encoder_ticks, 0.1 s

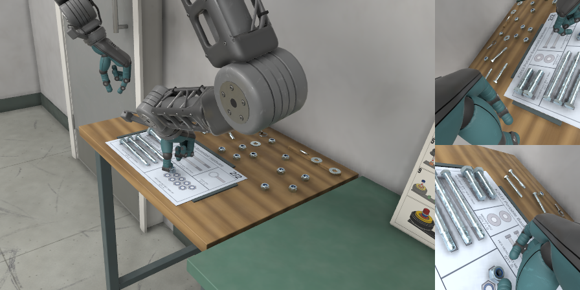R joints 12 40 -91 110 -26 -54 74, 199 -50 19, -1 0 -100, 86 51 -1, 18, tips 17 24 107, 17 69 108, 6 44 67, -10 41 60. L joints -11 83 -63 137 -17 -37 69, 182 247 129, -8 5 -100, -84 54 10, 4, tips 15 -33 124, 16 -61 126, 6 -44 74, -10 -40 66. Torso joints 531. Base. Camera -296 -847 568, 55 70 -46, 80 -59 5
2186,2509,1008,3303,1755,1432,2894,18,17,24,107,17,69,108,6,44,67,-10,41,60,1922,2992,1329,3604,1850,1626,2832,4,15,-33,124,16,-61,126,6,-44,74,-10,-40,66,531,0,0,2048

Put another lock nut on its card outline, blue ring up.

2214,2573,1016,3338,1782,1453,2910,18,17,25,107,17,69,108,6,44,72,-10,41,65,1922,2993,1329,3605,1850,1626,2831,4,15,-33,124,16,-60,126,6,-44,74,-10,-41,65,531,0,0,2048
